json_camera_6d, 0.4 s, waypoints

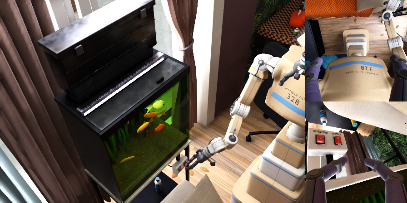R 203 366 1706, -63 57 53, -31 44 -84, 32, tips 0 -25 146, 0 24 147. L 608 -47 1241, 9 71 70, -72 -44 54, 126, tips 0 75 146, 0 -74 147. Camera 2279, -9 -71 -70
{"right": {"position": [0.203, 0.366, 1.706], "rotation": [0.711, 0.695, 0.104, -0.308, 0.441, -0.843], "gripper": 0.032, "thumb": [0.000, -0.025, 0.146], "index": [0.000, 0.024, 0.147]}, "left": {"position": [0.608, -0.047, 1.241], "rotation": [-0.689, 0.550, -0.472, -0.719, -0.439, 0.539], "gripper": 0.126, "thumb": [0.000, 0.075, 0.146], "index": [0.000, -0.074, 0.147]}}

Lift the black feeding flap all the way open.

{"right": {"position": [0.165, 0.277, 1.595], "rotation": [0.730, 0.656, 0.191, -0.211, 0.482, -0.851], "gripper": 0.032, "thumb": [0.000, -0.024, 0.146], "index": [0.000, 0.024, 0.147]}, "left": {"position": [0.608, -0.047, 1.241], "rotation": [-0.690, 0.549, -0.473, -0.719, -0.440, 0.538], "gripper": 0.126, "thumb": [0.000, 0.075, 0.146], "index": [0.000, -0.074, 0.147]}}
